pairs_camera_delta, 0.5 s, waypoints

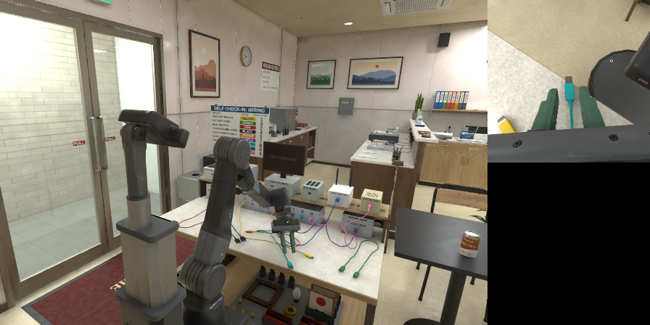R 182 350 1075, 8 90 -43, -99 2 -15, 26. Base. Camera 656, 2 -97 -24

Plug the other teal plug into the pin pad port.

position x=+2 y=+47 z=-4 rotation rx=+0.0 ry=-0.1 rz=+0.0 | base forward=+0 left=+0 turn_left=+0.0
